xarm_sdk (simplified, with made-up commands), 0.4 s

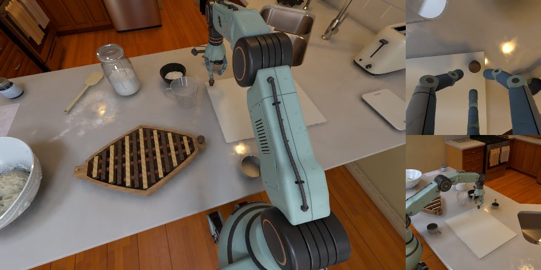R 654 -57 84, 0 -1 -100, 78 -63 0, 42, tips 0 -29 147, 25 14 147, -25 14 147. Base. Camera 38 190 596, 49 -15 -86, -30 -96 0
arm.set_servo_cartesian([653.7, -56.9, 84.1, 179.7, 0.4, 50.8])
arm.set_gripper_position(250)
arm.move_thumb(0.0, -29.0, 147.1)
arm.move_index(25.5, 14.1, 146.6)
arm.move_middle(-24.9, 14.1, 146.9)
base.move(0.0, 0.0, 0.0)

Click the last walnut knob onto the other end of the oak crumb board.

arm.set_servo_cartesian([654.9, -56.5, 80.4, 179.7, 0.4, 50.8])
arm.set_gripper_position(251)
arm.move_thumb(0.0, -29.1, 147.0)
arm.move_index(25.6, 14.1, 146.5)
arm.move_middle(-25.0, 14.2, 146.9)
base.move(-0.1, -0.2, 0.0)
